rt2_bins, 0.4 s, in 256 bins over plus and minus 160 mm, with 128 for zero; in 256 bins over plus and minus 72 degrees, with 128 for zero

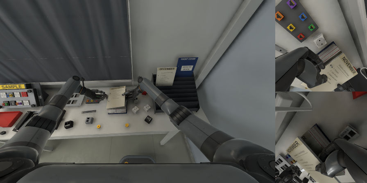R 593 114 107, -22 97 -5, 9 -3 -100, 2, tips 17 35 124, 24 55 125, 6 53 125, -13 52 121. L 596 281 122, 5 -100 -7, 0 -7 100, 15, tips 17 -31 124, 25 -63 125, 6 -62 125, -14 -62 121. Base. Head 0 50. Camera 127 0 722, 64 0 -77, 0 -100 0

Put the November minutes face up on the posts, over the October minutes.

0 128 125 126 109 128 120 230 128 124 128 128 133 128 128 133 128 128 133 128 128 128 128 128 128 128 214 128 128 128 128 128 128 128 128 128 128 128 128 128 128 128 128 128
